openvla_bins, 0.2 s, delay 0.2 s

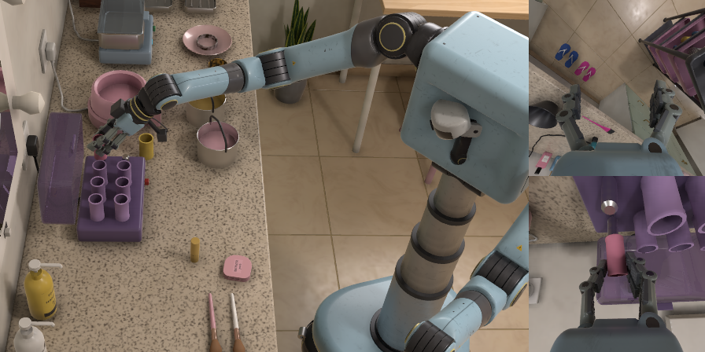R -404 -79 1930, -75 50 44, 7 72 -69, 30. L 259 444 1518, -9 68 73, 75 53 -40, 104. Camera 2338, 9 -68 -73

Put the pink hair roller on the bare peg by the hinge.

126 133 134 128 128 128 44 127 128 128 128 128 128 255
